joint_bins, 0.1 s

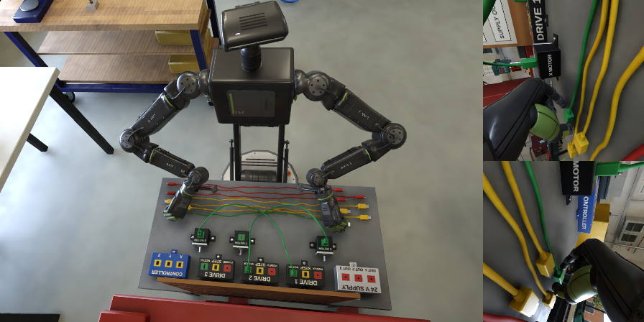R joints 45 52 -78 121 2 -106 45, 412 -329 13, -3 -75 -66, 100 1 -6, 15, tips 15 25 124, 15 67 126, 6 44 74, -10 40 66, -22 39 59. L joints 43 61 -77 123 0 -90 39, 425 356 13, 12 75 -66, -98 20 6, 16, tips 15 -25 124, 15 -69 125, 6 -44 74, -10 -40 66, -21 -39 60. Torso joints 455. Base. Camera 756 77 1137, -46 -10 -88, -8 99 -8

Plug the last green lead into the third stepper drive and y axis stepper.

128 128 128 128 128 128 128 22 128 128 128 128 128 128 128 128 128 128 128 128 128 128 128 128 128 128 128 128 128 128 24 128 128 128 128 128 128 128 128 128 128 128 128 128 128 128 128 128 128 128
